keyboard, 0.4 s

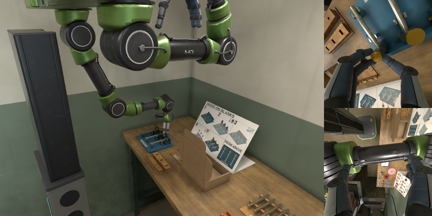R 51 12 683, 0 100 0, 80 0 60, 126, tips 0 -75 146, 12 74 147, -12 74 147. L 31 704 1223, -5 97 -23, 21 24 95, 14, tips 0 17 144, 12 -19 147, -12 -10 144. Base. Camera 1642, 0 39 92, 100 0 0

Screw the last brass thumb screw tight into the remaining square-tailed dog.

L> z11 thumb 0 13 3 index 0 -14 2 middle 0 -10 1
